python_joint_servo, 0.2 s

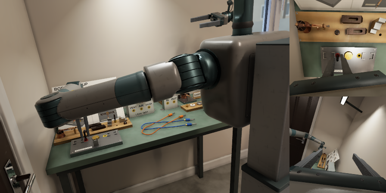R joints 58 40 6 111 -71 82 -25, 550 -245 562, 34 94 -7, 91 -30 28, 128. L joints 66 68 -70 92 -99 88 23, 574 523 55, 0 0 -100, -1 -100 0, 23. Torso joints 739. Base. Camera -408 618 546, 85 -41 -32, -46 -88 -10
right.servo_j([1.012, 0.696, 0.113, 1.934, -1.234, 1.431, -0.431])
right.gripper.move(0.128)
left.servo_j([1.146, 1.181, -1.223, 1.607, -1.731, 1.527, 0.393])
left.gripper.move(0.023)
torso.move(0.739)
base.move(0.000, 0.000, 0.000)

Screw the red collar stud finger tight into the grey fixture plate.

left.servo_j([1.137, 1.178, -1.226, 1.601, -1.735, 1.516, 0.369])
